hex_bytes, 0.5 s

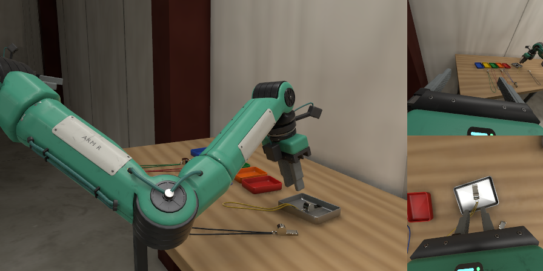R 207 359 973, 28 96 9, 49 -6 -87, 26. L -472 195 1437, 98 17 14, 14 -1 -99, 110. Camera 436, 0 25 97, 100 0 0

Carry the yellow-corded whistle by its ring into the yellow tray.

89686F89486A666873C34800800804800800800000
